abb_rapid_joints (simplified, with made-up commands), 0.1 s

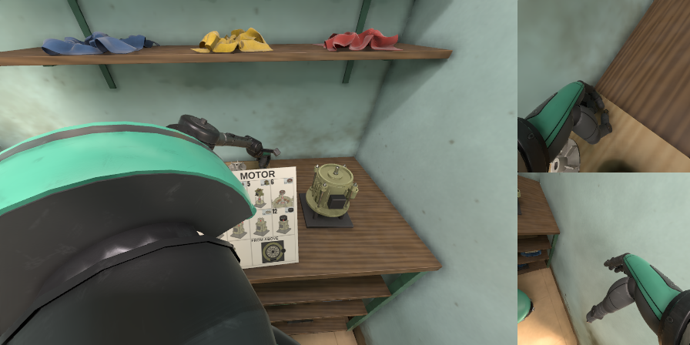R joints 114 105 -60 127 -72 100 -161, 259 -376 481, 0 0 -100, 99 14 0, 96, tips 15 -12 123, 21 106 124, 4 106 125, -13 107 122, -28 104 102. L joints 61 67 -96 45 97 -22 15, 475 672 12, 1 -1 -100, -84 -54 -1, 4, tips 18 -33 107, 18 -61 108, 6 -43 74, -10 -40 66, -21 -39 59. Torso joints 416. Base. Head 57 39. Camera 50 72 586, 42 65 -63, 84 -55 -1
T_ROB_R: MoveAbsJ [113.9,105.2,-59.6,126.9,-72.1,99.7,-161.3], v10, fine, tool0;
T_ROB_R: g_MoveTo 96.0;
T_ROB_R: Set_thumb [14.9,-12.1,123.1];
T_ROB_R: Set_index [21.1,105.7,124.2];
T_ROB_R: Set_middle [3.9,106.3,125.3];
T_ROB_R: Set_ring [-12.5,106.7,121.6];
T_ROB_R: Set_little [-28.2,104.4,102.2];
T_ROB_L: MoveAbsJ [61.0,67.0,-96.0,44.9,97.2,-21.9,14.9], v10, fine, tool0;
T_ROB_L: g_MoveTo 3.7;
T_ROB_L: Set_thumb [17.6,-33.3,106.6];
T_ROB_L: Set_index [18.1,-61.0,107.7];
T_ROB_L: Set_middle [6.2,-43.1,74.0];
T_ROB_L: Set_ring [-9.8,-40.1,65.6];
T_ROB_L: Set_little [-21.2,-39.3,59.3];
Set_torso [415.8];
Set_base [0.0,0.0,0.0];
Set_head [56.9,39.0];

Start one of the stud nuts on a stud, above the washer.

T_ROB_R: MoveAbsJ [114.0,105.2,-59.5,126.9,-72.0,99.8,-161.3], v10, fine, tool0;
T_ROB_L: MoveAbsJ [59.5,65.6,-95.3,43.0,98.7,-21.1,13.3], v80, fine, tool0;
T_ROB_L: g_MoveTo 3.6;
T_ROB_L: Set_thumb [17.5,-33.4,106.6];
T_ROB_L: Set_index [17.7,-60.7,107.5];
T_ROB_L: Set_middle [6.1,-43.4,73.7];
T_ROB_L: Set_ring [-9.8,-40.0,65.3];
T_ROB_L: Set_little [-21.0,-39.3,59.1];
Set_base [0.1,0.0,0.0];
Set_head [56.8,39.0];
